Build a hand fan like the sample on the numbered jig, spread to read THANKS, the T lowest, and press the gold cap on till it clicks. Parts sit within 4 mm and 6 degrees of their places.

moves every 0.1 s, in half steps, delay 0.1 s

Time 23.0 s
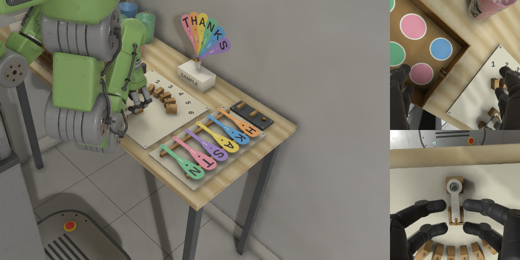C543 R474709500500600501430500572021t518482631i518518631m482519631r482482630e464668426 L440689549521596518597480490126t518574647i518426647m482426647r482574647e391670483

R563498446500570500500
R576498439498580501500
R581498435497586499500e496498470 Le500502500
R580500433497588499500e492498473
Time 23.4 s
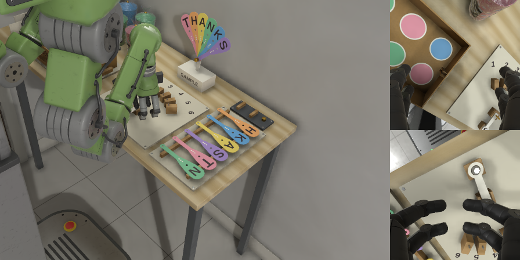C543 R486708490500600501469499595021t518482631i518518631m482518631r482482630e464669420 L440689549521596518597480489126t518574647i518426647m482426647r482574647e391670483

R580500433499588498500e491500480
R581500435499588498500e493496487 L499500498e500502500
R579502436499586498500e496496495 Le499496498
R571508443500576500500
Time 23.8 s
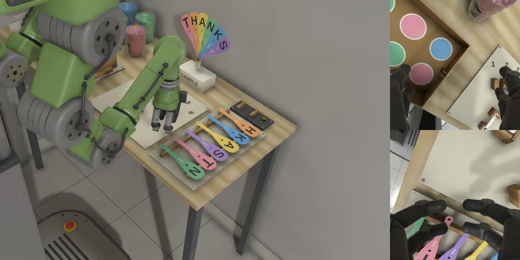C543 R503708476500600500531500595021t518482631i518518631m482518631r482482630e462668415 L440689549521596518597480489126t518574647i518426647m482426647r482574647e391670484

R553518458500556500500
R533524473497536499500
R514522486497518499500
R504516494499506498500
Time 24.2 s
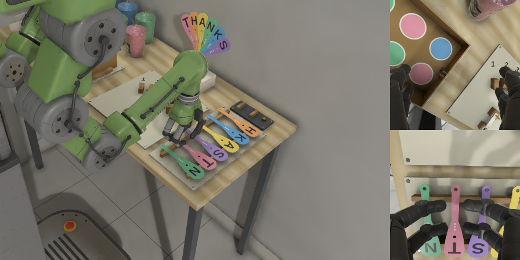C543 R514711467499600500568500574021t518482631i518518631m482518631r482482630e462670415 L440689549521596518597480490126t518574647i518426647m482426647r482574647e390670483

R499508498
hold
hold
hold
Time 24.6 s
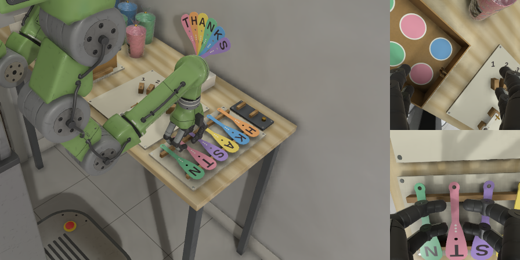C543 R515713467500600500570500572021t518482631i518518631m482518631r482482630e462671415 L440689549521596518597480489126t518574647i518426647m482426647r482574647e390670483

R500504500e503512501
R500510500e501514502
R499516498
R499516498t500502500i500497500m500497500r500503500
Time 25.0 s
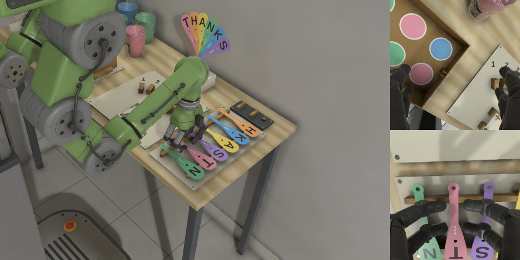C543 R515715467500600500569500572021t518482631i518518631m482518631r482482630e462673415 L440689549521596518597480489126t518574647i518426647m482426647r482574647e391670484

R499512498t500505500i500495500m500495500r500505500
R499506498i500495500m500495500
Rt500504500i500495500m500495500r500505500
Rt500503500i500495500m500495500r500505500
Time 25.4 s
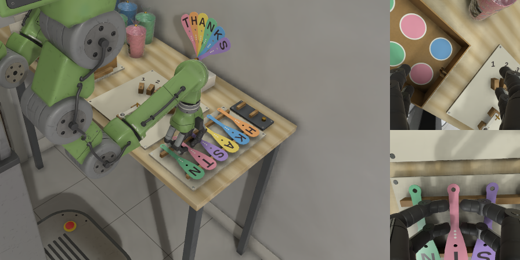C543 R515717467500600500570500572012t518486630i518514630m482514631r482486630e462674415 L440689549521596518597480489126t518574647i518426647m482426647r482574647e391670484

Rt500503500i500495500m500495500r500505500
Rt500503500i500495500m500495500r500505500
Rt500499499i500499499m500498498r500502498
Rt500502498i500496497m500495496r500505496
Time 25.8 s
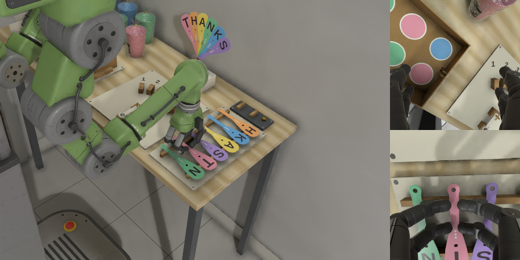C543 R515717467500600500570500572007t518488631i518511631m482511632r482488632e462674415 L440689549521596518597480489126t518574647i518426647m482426647r482574647e391670484

Rt500504496i500493495m500492494r500509494
Ri500492496m500491495
R499500498
R499490498
R498478501
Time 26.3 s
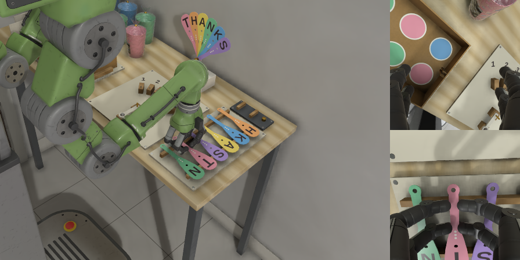C543 R515717467500600500570500572007t518488630i518511630m482511631r482488631e462674415 L440689549521596518597480489126t518574647i518426647m482426647r482574647e391670484

R496466501500496500500t500504498
R493460505500492500500
R486468514500478500500
R478480527500462500500
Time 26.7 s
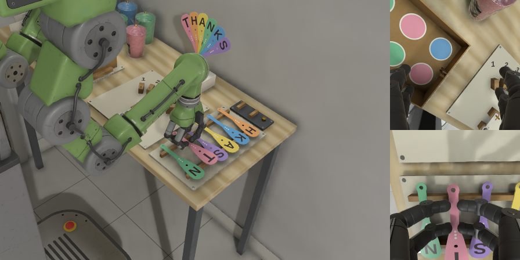C543 R515711467500600500568500574007t518487630i518511630m482511631r482488631e462671416 L440689549521596518597480489126t518574647i518426647m482426647r482574647e391670484

R467490539500442500500
R459496551500428500500
R451500558500416500500
R447498561501412502500
